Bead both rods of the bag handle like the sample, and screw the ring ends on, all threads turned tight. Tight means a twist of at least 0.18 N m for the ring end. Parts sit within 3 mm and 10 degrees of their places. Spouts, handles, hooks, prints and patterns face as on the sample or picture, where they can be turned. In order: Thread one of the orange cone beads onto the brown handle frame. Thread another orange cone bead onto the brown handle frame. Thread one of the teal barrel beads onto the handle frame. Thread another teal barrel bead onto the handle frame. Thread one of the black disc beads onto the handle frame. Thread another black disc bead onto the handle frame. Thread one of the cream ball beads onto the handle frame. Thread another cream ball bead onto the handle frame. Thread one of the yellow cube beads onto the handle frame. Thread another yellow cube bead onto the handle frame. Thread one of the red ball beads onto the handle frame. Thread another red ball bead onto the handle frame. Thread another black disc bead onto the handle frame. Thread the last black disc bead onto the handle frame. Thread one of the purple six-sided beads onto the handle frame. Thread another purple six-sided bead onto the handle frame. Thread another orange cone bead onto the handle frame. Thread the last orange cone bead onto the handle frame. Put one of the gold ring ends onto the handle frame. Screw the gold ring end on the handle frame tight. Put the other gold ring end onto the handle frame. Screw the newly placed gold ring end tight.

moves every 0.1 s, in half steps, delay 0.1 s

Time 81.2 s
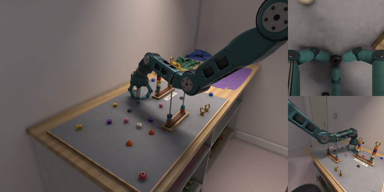C527 R498625489500600500581500441026t500479636i518511636m481511636e550571425

Rt500503500i496498500m504498500
Rt500503500i496498500m504498500
Rt500499500i500500501m500500501
Rt500500499i498499498m502499498
Rt500502498i496498497m504498497
hold
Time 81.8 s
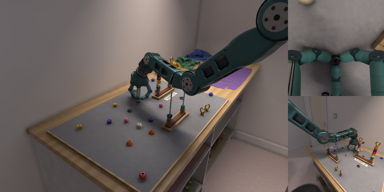C527 R498625489500600500581500441019t500481636i515509636m485509636e550571425

R500496500t500503499
R500476500
R501454499
R504434489
R511428467
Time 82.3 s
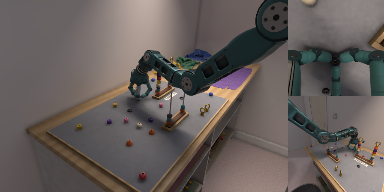C527 R498619489500600500581500441018t500482636i514508636m485509635e550571425

R520436435
R532450413
R547458405
R562460416
R582464438
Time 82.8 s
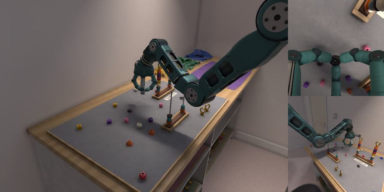C527 R504605473500600501581501441018t500482636i514508636m485509635e554579416

R596468460
R603478478
R596500490
R570538497
R537564499
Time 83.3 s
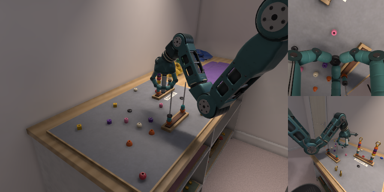C527 R529600463500600501580501441018t500482636i514508636m485509635e568588408

R513568499
R503552500
R500528500
R500508500
hold
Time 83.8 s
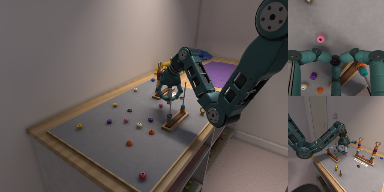C527 R532612463500600500581500441018t500482636i514508636m485509635e571590402

hold
hold
R500490500e500490500
R500476500e500476500
R500462500e500462500
R500452500e500456503
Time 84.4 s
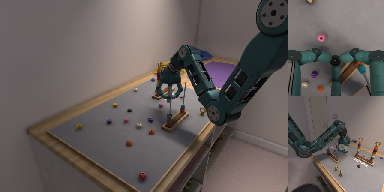C527 R532608462500600500581500441018t500482636i514508636m485509635e571586402

R500444500e498454507
R500448500e498456504
R500456500e499458501
R500460500e500458500
R500460500e500458500
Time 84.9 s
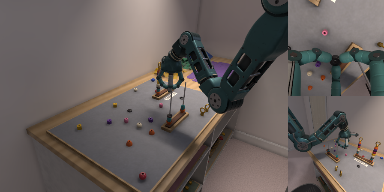C527 R532595462500600500581500441018t500482636i514508636m485509635e571575403

R500460500e500458500
R500460500e500458500
R500460500e500458500
R500458500e500458500
R500462500e501458499
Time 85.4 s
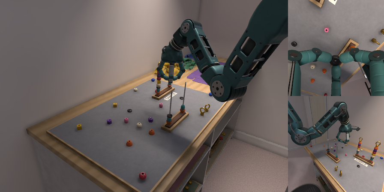C527 R532584462500600500581500441018t500482636i514508636m485509635e571564403

R500472500e503460495
R500486500e503476495
hold
hold
hold
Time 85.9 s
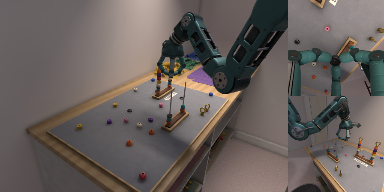C527 R532581463500600500581500441018t500482636i514508636m485509635e571558402

R500498500
hold
R504492496
R510484491
R531476475
R552472459t500503498i497497499m503497499
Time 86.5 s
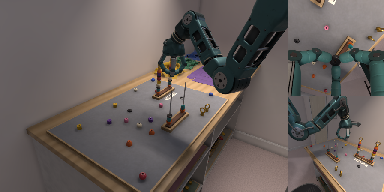C527 R535578460500600500581500441018t500482636i514508636m485509635e572559401

R562476453
R560482453
R543498467
R519512486
R504516496
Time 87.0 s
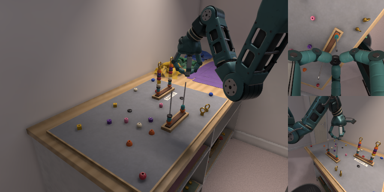C527 R547575451500600501581501441018t500482635i514508636m485509636e578562394

Ri497497498m503497498
hold
hold
R501512501
R501524501i497497498m503497498
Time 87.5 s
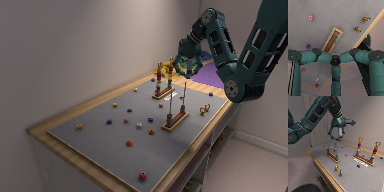C527 R547577451500600500581500441018t500482635i514508636m485509636e579562393

R500526500i497497498m503497498
R500522500i497497498m503497498
R500518500i497497498m503497498
R500516500i497497498m503497498
R500516500t500502499i497497498m503497498
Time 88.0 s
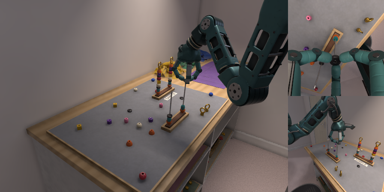C527 R547583451500600500581500441018t500482635i514508636m485509636e580563389

R500520500i497497497m503497497
R500532500i497497497m503497497
R500544500i497497498m503497498
R500562500i497497498m503497498
R500574500i497497498m503497498
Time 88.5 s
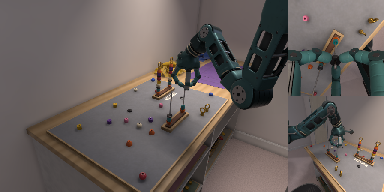C527 R547593451500600500581500441018t500482636i514508636m485509636e582563384

R501568499i497497498m503497498
R500552500i497497498m503497498
R500528500i497497498m503497498
Ri497497498m503497498
Ri497497498m503497498
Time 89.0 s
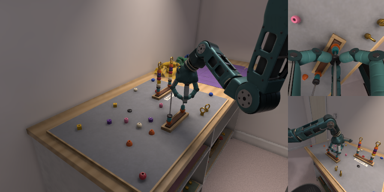C527 R547604451500600500581500441018t500482636i514508636m485509636e583564380

Ri497497498m503497498
Ri498498498m502497498
Rt500501500i499499500m501499500
R500494500t500499500i501500500m499500500
R500478500t500498500i501501500m499501500
R500454500t500498500i502501500m498501500
R500424500501502501500t500497500i502501500m498501500
